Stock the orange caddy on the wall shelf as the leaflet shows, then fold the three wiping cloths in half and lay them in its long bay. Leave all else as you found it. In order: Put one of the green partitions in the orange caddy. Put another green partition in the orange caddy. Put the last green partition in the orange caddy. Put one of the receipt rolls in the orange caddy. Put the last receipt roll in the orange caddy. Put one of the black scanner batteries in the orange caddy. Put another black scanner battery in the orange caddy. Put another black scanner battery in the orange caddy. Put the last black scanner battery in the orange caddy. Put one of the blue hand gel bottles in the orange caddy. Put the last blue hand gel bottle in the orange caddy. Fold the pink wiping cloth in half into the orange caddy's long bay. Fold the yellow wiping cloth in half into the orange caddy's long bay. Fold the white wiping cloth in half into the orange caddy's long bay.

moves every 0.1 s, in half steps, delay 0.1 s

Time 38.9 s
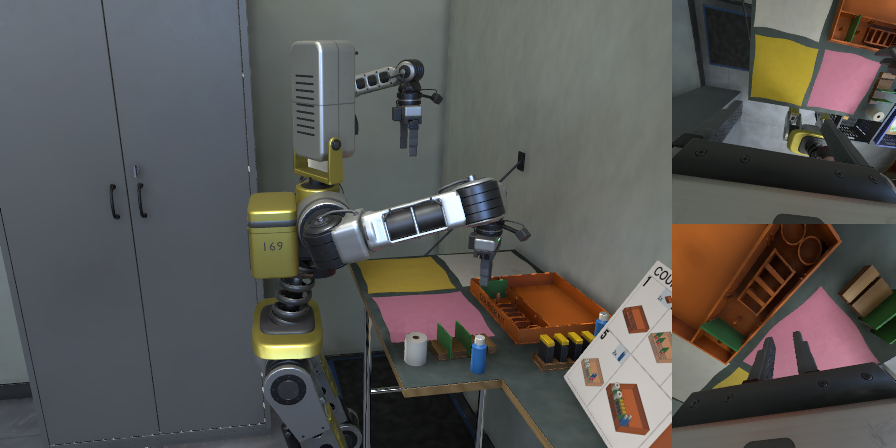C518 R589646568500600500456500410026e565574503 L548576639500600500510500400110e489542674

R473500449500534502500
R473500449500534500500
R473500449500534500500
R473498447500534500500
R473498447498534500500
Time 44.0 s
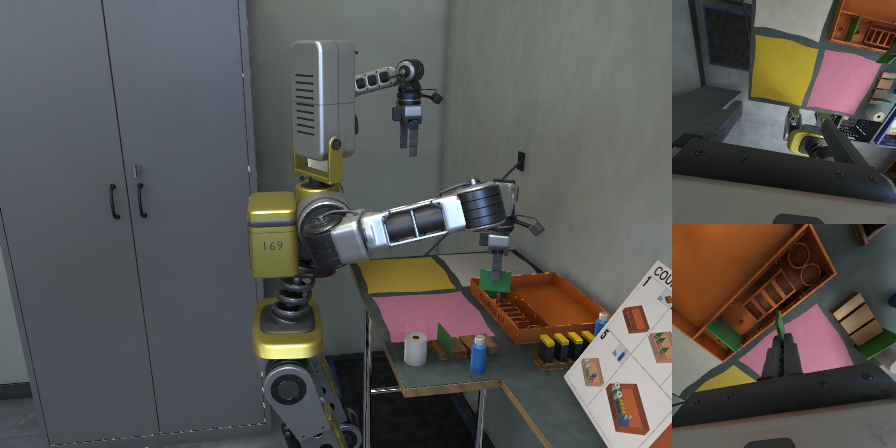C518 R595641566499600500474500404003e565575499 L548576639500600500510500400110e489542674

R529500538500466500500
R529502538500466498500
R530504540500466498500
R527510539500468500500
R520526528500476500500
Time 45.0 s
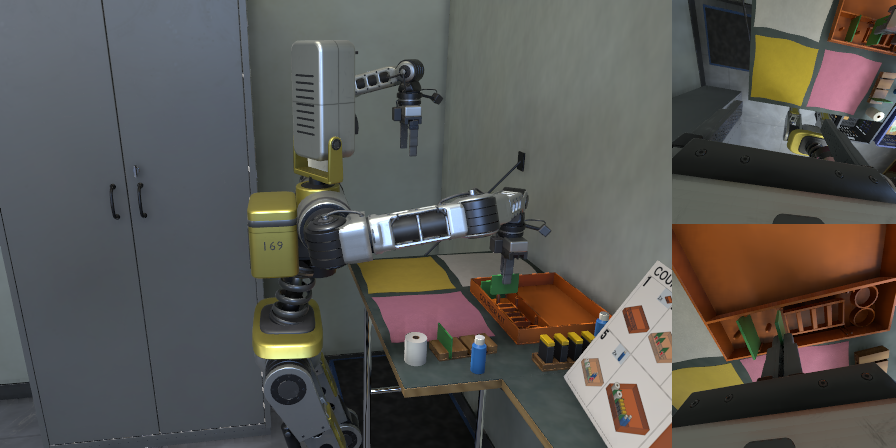C518 R606651580499600501515501401003e569586518 L548576639500600500510500400110e489542674

hold
hold
hold
R500504500
R500508500
R500510500
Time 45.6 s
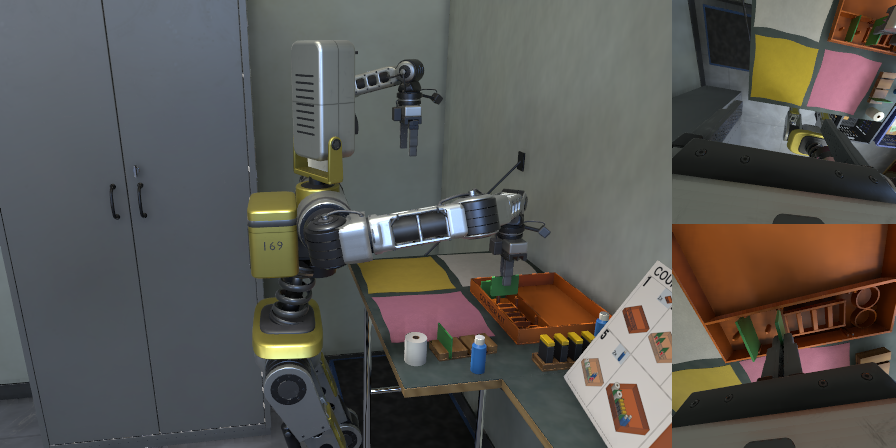C518 R606652580500600500515500401003e569586518 L548576639500600500510500400110e489542674

R500512500
R500512500
R500510500
R500510500
R500512500
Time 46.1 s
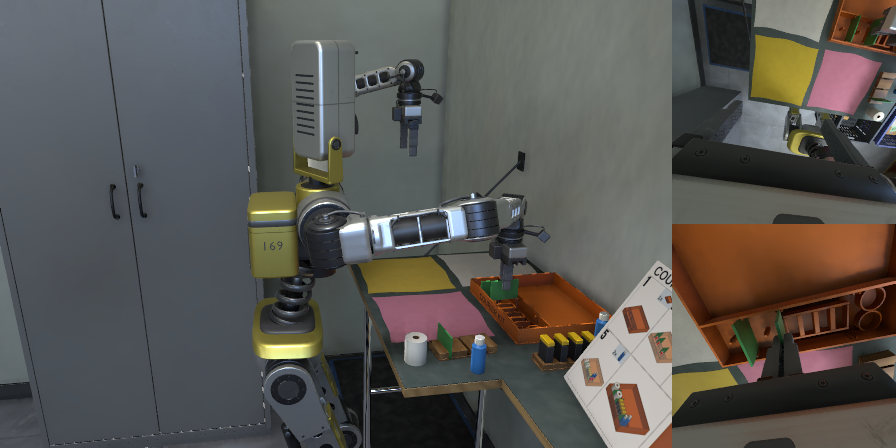C518 R606655580500600500515500401003e569588518 L548576639500600500510500400110e489542674

R500512500
R500510500
R500510500
R500512500
R500512500
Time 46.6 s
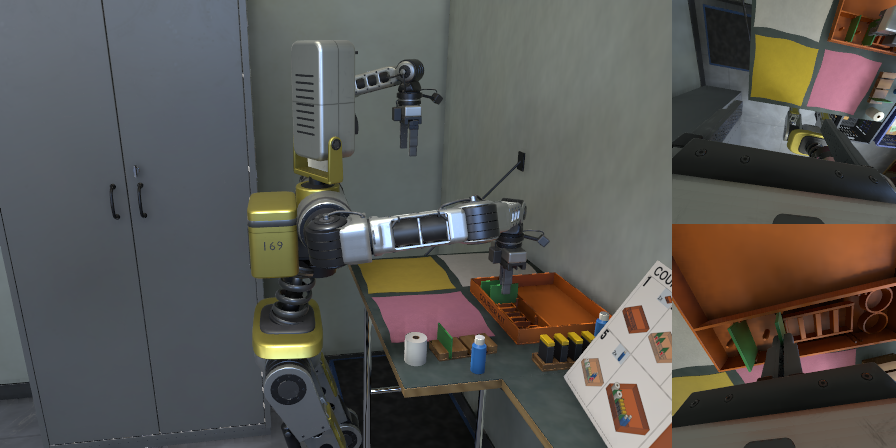C518 R606658580500600500515500401003e569589519 L548576639500600500510500400110e489542674

R500510500
R500510500
R500510500
R500510500
R500510500e498496502
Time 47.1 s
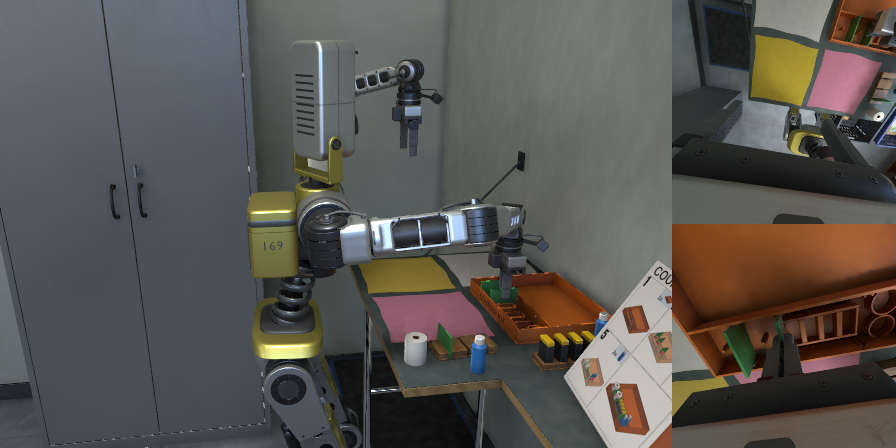C518 R606661580500600500515500401003e569591519 L548576639500600500510500400110e489542674

Re501500504
R500504500
R500500500
hold
hold
hold
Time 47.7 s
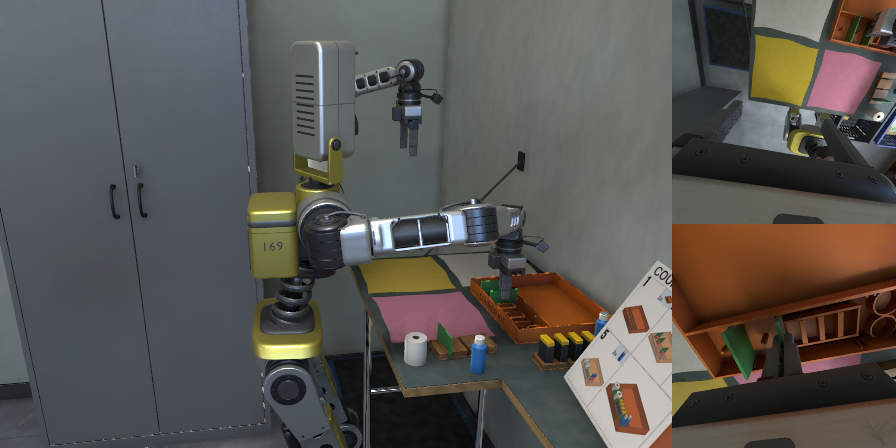C518 R606661580500600500515500401003e569591519 L548576639500600500510500400110e489542674

hold
hold
R500500500500500500517
hold
hold
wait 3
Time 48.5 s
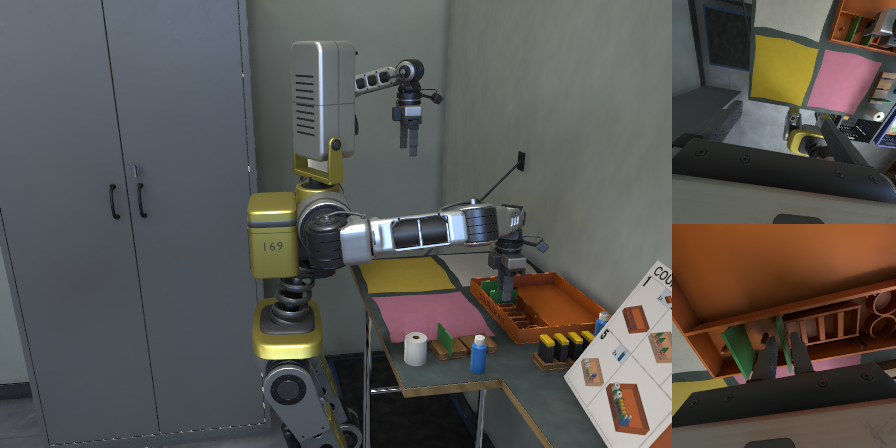C518 R606661580500600500515500401020e569591519 L548576639500600500510500400110e489542674

hold
hold
hold
hold
R500488500
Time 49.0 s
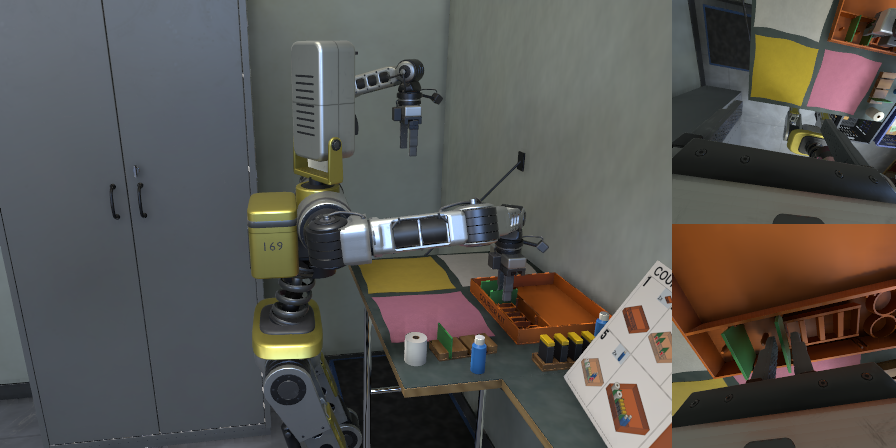C518 R606661580500600500515500401020e569591519 L548576639500600500510500400110e489542674

R500474500
R500458500
R498448498
R488444487500510502500
R479450477500520500500
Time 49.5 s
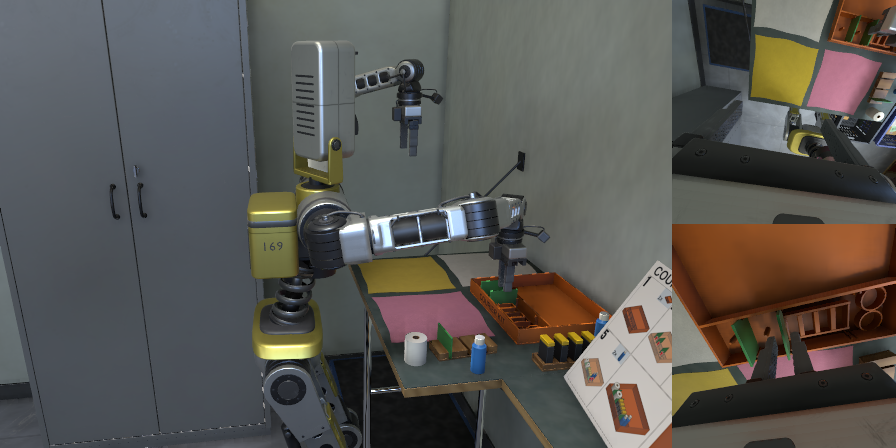C518 R605653580500600500515500401020e569587518 L548576639500600500510500400110e489542674

R471468468500526500500
R465488464500530502503
R462498461500532502500e492476453
R464500460498532500500e490476455
R464500460498532500500
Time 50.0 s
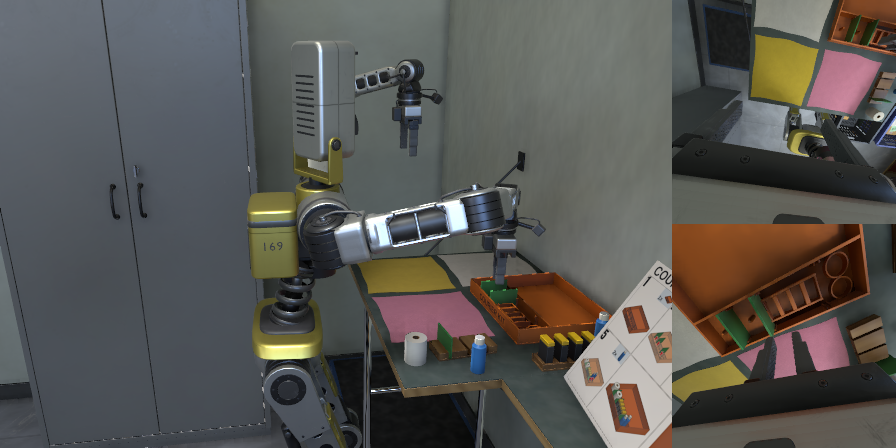C518 R598646571500600501491501400023e567579506 L548576639500600500510500400110e489543674

R464500460500532500500
R464500460500532500500
R464498460500532502500
R463498463500532502500
R465498462500532500503
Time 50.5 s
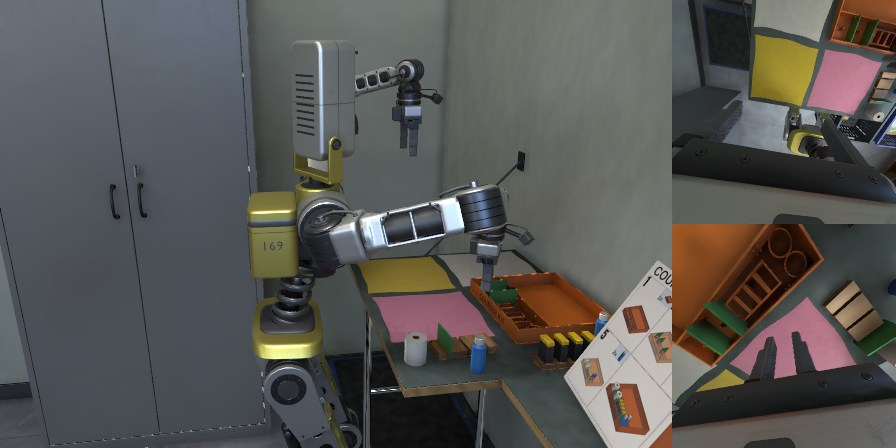C518 R588646560500600500461500408023e564575494 L548576639500600500510500400110e489542674

R464500460500532500500
R464498460500532500500
R462498461498532502500
R464500460498532502500e477486465
R464500460500532500500
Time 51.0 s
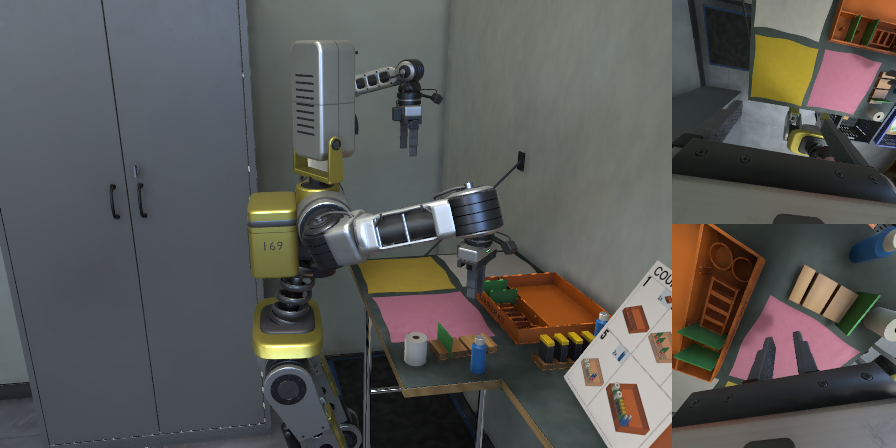C518 R578645550500600500436500424026e559573482 L548576639500600500510500400110e489542674

R465498462500532500503
R462498461500532500500
R464500460500532500500
R464500460500532502500
R465498462498532502500
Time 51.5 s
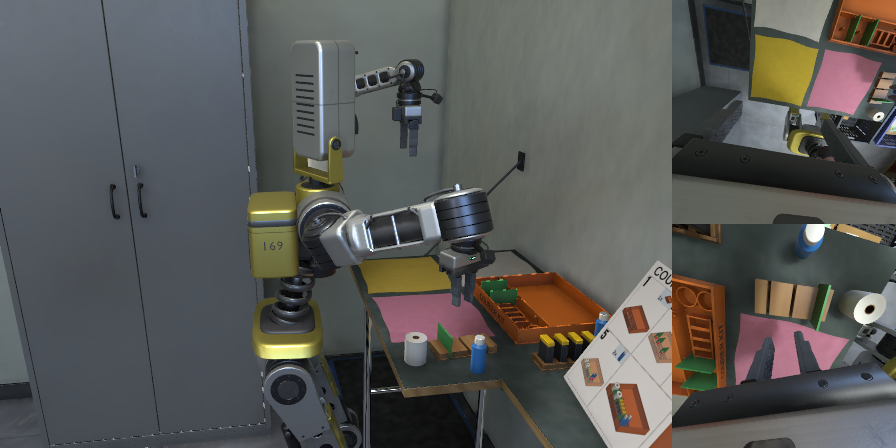C518 R568645539500600500416500446029e551571471 L548576639500600500510500400110e489542674

R465500462498532500500
R465504462500532500500
R471518468500526500500
R481528478500518500500e486510484
R490532489e497508496
